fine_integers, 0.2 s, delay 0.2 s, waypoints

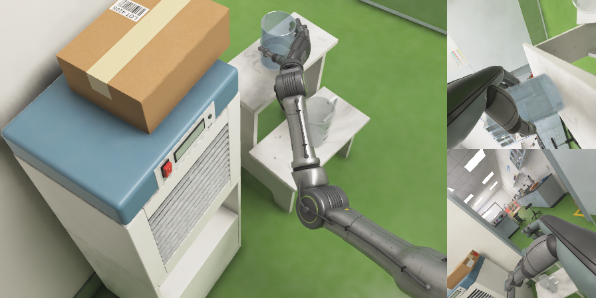R 722 -61 724, -12 97 -19, 99 12 2, 114, tips 18 -13 147, 25 124 148, 5 125 149, -15 125 145, -33 123 122. L 967 424 301, 89 37 -26, -38 92 0, 96, tips 17 1 148, 25 -112 149, 5 -113 149, -14 -114 145, -33 -119 124. Camera -106 766 1447, 53 -8 -84, -19 -98 -3
72207,-6094,72395,-12363,-14272,-10482,11420,1774,-1264,14699,2510,12407,14843,469,12464,14914,-1493,12507,14473,-3342,12295,12239,96739,42415,30065,-3576,18066,2736,9579,1743,115,14775,2528,-11184,14922,511,-11304,14935,-1438,-11352,14476,-3275,-11946,12429

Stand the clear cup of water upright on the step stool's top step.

72206,-6089,72385,-12358,-14276,-10498,11420,1774,-1264,14699,2510,12407,14843,469,12464,14914,-1494,12507,14473,-3342,12295,12239,96739,42401,30039,-3605,18081,2776,11420,1251,1016,14775,2624,-12309,14726,557,-13029,14744,-1542,-12975,14114,-3604,-12841,11926
